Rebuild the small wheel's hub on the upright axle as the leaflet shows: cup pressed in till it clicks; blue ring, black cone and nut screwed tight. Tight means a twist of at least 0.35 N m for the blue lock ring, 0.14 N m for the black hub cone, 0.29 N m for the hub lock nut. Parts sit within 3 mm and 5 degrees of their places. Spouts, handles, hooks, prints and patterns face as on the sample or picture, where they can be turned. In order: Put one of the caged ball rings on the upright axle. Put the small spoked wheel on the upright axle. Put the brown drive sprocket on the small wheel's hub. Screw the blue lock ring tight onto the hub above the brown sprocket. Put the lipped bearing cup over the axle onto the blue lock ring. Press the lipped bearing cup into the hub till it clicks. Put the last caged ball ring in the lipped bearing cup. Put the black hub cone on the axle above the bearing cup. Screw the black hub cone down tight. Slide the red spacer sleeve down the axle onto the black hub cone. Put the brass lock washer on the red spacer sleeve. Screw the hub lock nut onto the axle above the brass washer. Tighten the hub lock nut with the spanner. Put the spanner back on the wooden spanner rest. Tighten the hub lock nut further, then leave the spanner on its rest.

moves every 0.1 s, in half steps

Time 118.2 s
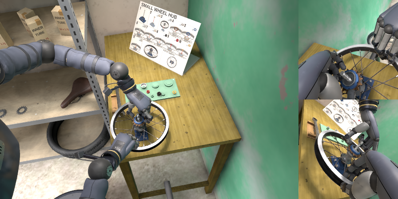C551 R466704360513594532535466587009t515533624i520557626m504557625r487558622l472554609e440673244 L478700387491597479409501542030t516484607i516422608m506457574r490460566l479461560e387640432

L498498499500420498500e440560464
L498500499500416500500e451578448
L498502500500408500500
L500500502500402500500
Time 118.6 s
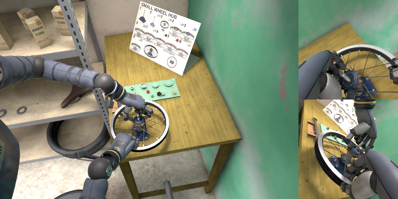C551 R466704360513594531535466587009t515533624i520557626m504557625r487558622l472554609e440673244 L478699387506597478402502480030t516484607i516422608m506457574r490460566l479461560e376655422

L500500502500394502500
L498502500500386502500
L497502497502384501500
L499504494501390504500
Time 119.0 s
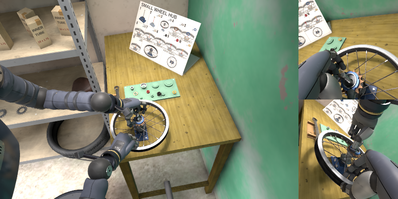C551 R466704360513594531535466587009t515533624i520557626m504557625r487558622l472554609e440673244 L479699388521597489449502414030t516484607i516422608m506457574r490460566l479461560e381675395

L499506494501402504500e576534392
L499508494501424504500
L501506496501460504500
Ri501487495m501495498r500497499 L501504496500488502500
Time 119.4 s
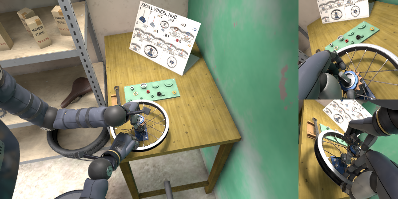C551 R466704360513594532535466587009t515533624i520557626m504557625r487558622l472554609e440673244 L478700388523597502502501400030t516484607i516422608m506457574r490460566l479461560e393679378

L500502498
hold
Ri499489496
Lt500499500i500501500
Lt501495500i501504500
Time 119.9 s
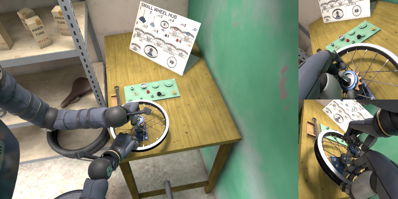C551 R466704360513594532535466587009t516533624i522557626m504557625r487558622l472554609e440673244 L478701387523597502502501400029t516484607i516422608m506457574r490460566l479461560e393680378

L500500500500502500500
L500500500500510500500t500501500i500505500
L500500502500520500500t500502500i500505500
L499500502500528500500i501505500
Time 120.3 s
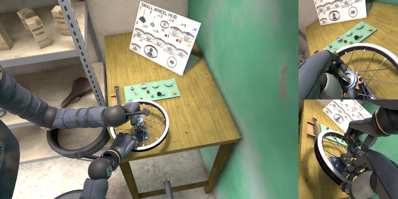C551 R466704360513594532535466587009t516533624i522557626m504557625r487558622l472554609e440673244 L479701387522597500494502400026t516483607i517428608m506457574r490460566l479461560e391679380

L498500500500534500500t500499500i500501500
L500500500500536500500t500488497i501509496m500500498r500500498l500500499e471490544
L502500500500536500500t501478494i503518491m500500497r500500497l501500497
L502500500500538498500t502474491i505523487m500500497
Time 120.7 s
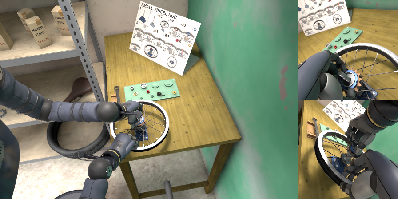C551 R466704360513594532535466587009t516533624i522557626m504557625r487558622l472554609e440673244 L478701387521598495468502405023t517481607i517429607m506457572r490460564l479461558e385677388

Ri498487495 L500500502500538498500m500500497r500500497l501499497
L502500501500558500500t502474490i505524487m500500497r500500497
L504500501500588500500m500500497l500500498e457442606
L504502501500606500500m500500497r500500497l500500498
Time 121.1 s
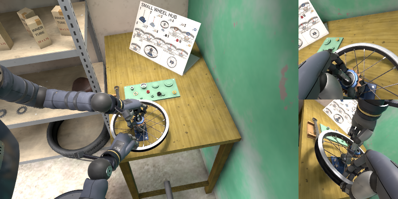C551 R466704360513594532535466587009t516533624i521557626m504557625r487558622l472554609e440673244 L478701387517597485429501430023t517480607i517429608m506457568r490460561l479460555e377670404

L504502499500610498500
L504502499500602498500i505525486m500500497r500499497l500499498
L502502500498590499500
L501502498498584500500
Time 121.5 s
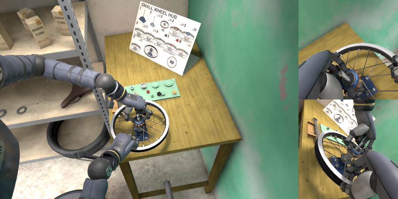C551 R466704360513594532535466587009t516533624i521557626m504557625r487558622l472554609e440673244 L478701387501597477400501499022t517480607i518429608m506457565r490459558l478460553e378649426

L501502498500582498500m500499498r500499498l500499498e550438540
L501502498500580498500e557456524
L501500498500584498500
L501500496498592499500m500499499r500498499
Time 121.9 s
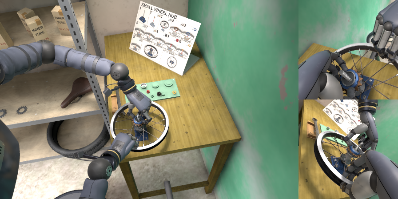C551 R466704360513594532535466587009t516533624i521557626m504557625r487558622l472554609e440673244 L478701387488597481418501558023t517480607i518429608m506456563r490459556l478459551e390641431

L501500496498600499500
L501500496498606499500
L499500494498608500500
L499500494500596500500
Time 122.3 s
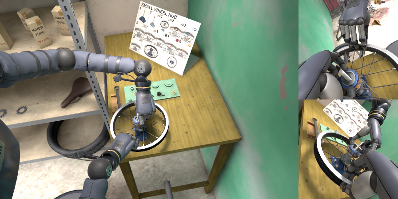C551 R466704360513594531535466587009t515533624i521557626m504557625r487558622l472554609e440673244 L478701387478597494483502598023t517480607i518428609m506455562r490457555l478459551e411644422

L497500497500576498500
L498500499498544499500
hold
hold
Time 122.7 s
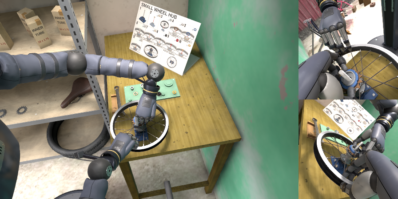C551 R466704360513594532535466587009t515533624i521557626m504557625r487558622l472554609e440673244 L478701387478597502519502598023t517480607i518428609m506455562r490457555l478459551e421644417

Lt502476492i504525486
Lt500488497i501513495
L498498500498496500500t501500500i501500500
L500494500498486500500t500502500i501498500
